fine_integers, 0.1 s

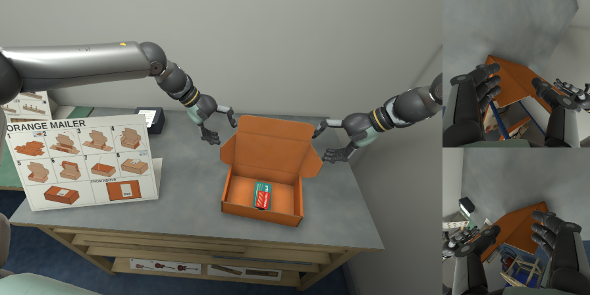R 649 -174 209, 10 59 -80, -39 -72 -58, 55, tips 0 -38 145, 23 35 146, 0 35 146, -23 35 146. L 642 133 208, 14 -58 -80, 41 -70 58, 54, tips 0 37 145, 23 -36 146, 0 -35 146, -23 -35 146. Base. Camera 136 18 685, 66 16 -73, 24 -97 0
64892,-17401,20934,-24432,5370,341,5475,0,-3756,14484,2303,3488,14629,0,3488,14636,-2303,3517,14618,64174,13320,20778,24303,5806,17,5433,0,3691,14479,2303,-3561,14615,0,-3511,14628,-2303,-3513,14645,0,0,0

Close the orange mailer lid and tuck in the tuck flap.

64438,-16807,20008,-24389,5552,374,5513,0,-3751,14476,2303,3521,14634,0,3522,14640,-2303,3556,14623,63751,12642,19821,24258,6066,-33,5435,0,3651,14475,2303,-3593,14619,0,-3481,14638,-2303,-3481,14666,-9,-6,1
